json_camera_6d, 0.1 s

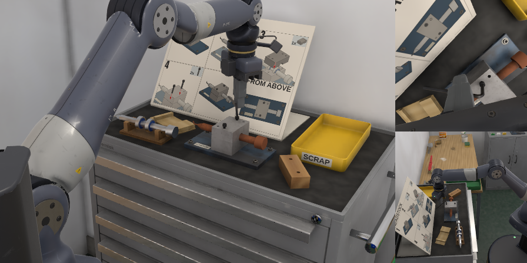R 101 -71 1180, -1 90 44, 47 39 -79, 0. Base. Camera 526, 2 -91 -42
{"arm": {"position": [0.101, -0.071, 1.180], "rotation": [0.881, -0.202, 0.429, 0.474, 0.386, -0.791], "gripper": 0.000}, "base": [0.000, 0.000, 0.000]}

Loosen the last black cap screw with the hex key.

{"arm": {"position": [0.070, -0.067, 1.169], "rotation": [0.893, -0.192, 0.408, 0.451, 0.395, -0.801], "gripper": 0.000}, "base": [0.000, 0.000, 0.000]}
